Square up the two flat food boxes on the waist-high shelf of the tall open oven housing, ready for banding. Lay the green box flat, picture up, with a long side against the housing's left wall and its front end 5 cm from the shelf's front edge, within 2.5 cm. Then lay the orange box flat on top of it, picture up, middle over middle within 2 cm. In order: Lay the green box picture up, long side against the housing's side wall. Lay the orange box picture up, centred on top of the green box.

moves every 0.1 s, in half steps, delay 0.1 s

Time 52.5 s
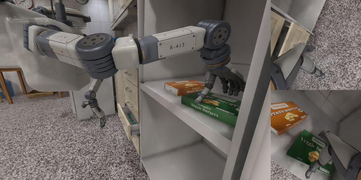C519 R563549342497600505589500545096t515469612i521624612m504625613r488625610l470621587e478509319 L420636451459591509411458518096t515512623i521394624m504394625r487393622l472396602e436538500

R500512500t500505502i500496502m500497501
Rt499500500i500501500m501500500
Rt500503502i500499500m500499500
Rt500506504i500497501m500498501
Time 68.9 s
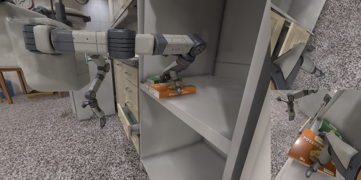C519 R538553387495600499470499595096t515470612i521623613m504624614r487624610l471620589e489501345 L420636451459591509411458518096t515512623i521394624m504394625r487393622l472396602e436538500

hold
hold
Rt500503502i500495504m500494504r500495504l501495505
hold
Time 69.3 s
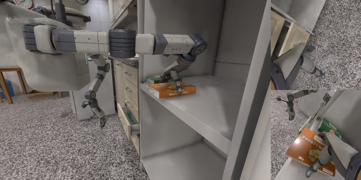C519 R539553387495600499470500595096t515470612i521623613m504624614r487624610l471620589e490501346 L420636451459591509411458518096t515512623i521394624m504394625r487393622l472396602e436538500

Rt500503502i500494504m500494504r500495504l500495505
Rt500502502i500499501m500495504r500495504l500495504
Rt500497498i500499500m500495503r500495504l500495504
Rt500497498i500497501m500499500r500494504l500496503
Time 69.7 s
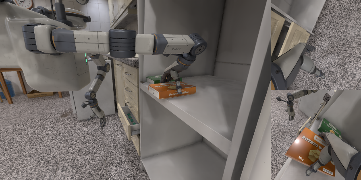C519 R539553387495600499470500595096t515473615i521619616m504617619r488618615l472613596e490501346 L420636451459591509411458518096t515512623i521394624m504394625r487393622l472396602e436538500

Rt500504502i500495503m500499500r500497501
Rt500512506i500493503m500497500r500495501
Rt500515507i500491504m500496501r500495502
Rr500496501
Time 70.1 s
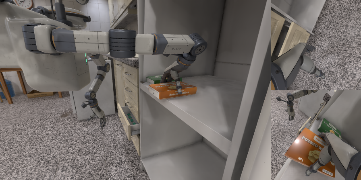C519 R539553387495600499470500595096t515474615i521616618m504615620r488614618l472610599e490501346 L420636451459591509411458518096t515512623i521394624m504394625r487393622l472396602e436538500

Rt500512504i500490504m500494502l500497502
Ri500489504m500494502r500495502
Rt498509503m500494502r500496501
hold
